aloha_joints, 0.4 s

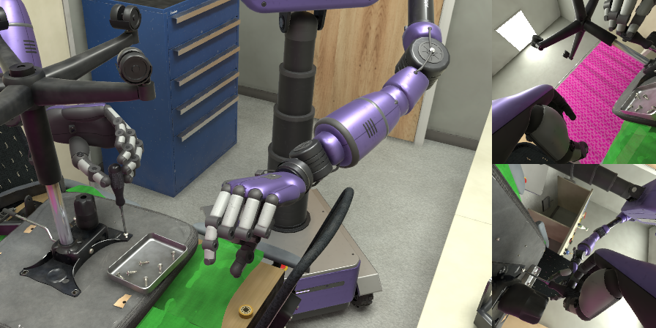R joints -4 101 -57 101 -139 -65 121, 530 -669 915, 96 20 -21, -19 98 7, 26, tips 27 56 218, 37 107 219, 7 108 219, -21 102 213, -48 106 191. L joints 59 -15 -92 49 119 19 -68, 812 -475 846, 55 -51 -66, -27 64 -72, 45, tips 27 -33 218, 27 -132 220, 11 -76 130, -17 -70 116, -37 -68 104. Torso joints 507. Camera 1647 -705 1605, -81 26 -52, 29 96 2
[1.024, -0.267, -1.605, 0.849, 2.075, 0.326, -1.195, 0.27, 0.027, -0.033, 0.218, 0.027, -0.132, 0.220, 0.011, -0.076, 0.130, -0.017, -0.070, 0.116, -0.037, -0.068, 0.104, -0.070, 1.765, -0.993, 1.756, -2.418, -1.142, 2.114, 0.15, 0.027, 0.056, 0.218, 0.037, 0.107, 0.219, 0.007, 0.108, 0.219, -0.021, 0.102, 0.213, -0.048, 0.106, 0.191, 0.507]

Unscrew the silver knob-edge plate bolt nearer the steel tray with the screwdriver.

[1.024, -0.266, -1.605, 0.851, 2.076, 0.327, -1.196, 0.27, 0.027, -0.033, 0.218, 0.026, -0.131, 0.220, 0.011, -0.076, 0.129, -0.018, -0.071, 0.115, -0.037, -0.068, 0.104, -0.015, 1.814, -1.125, 1.985, -2.014, -1.036, 1.780, 0.06, 0.029, 0.083, 0.209, 0.035, 0.090, 0.214, 0.007, 0.099, 0.215, -0.021, 0.102, 0.213, -0.048, 0.106, 0.191, 0.507]
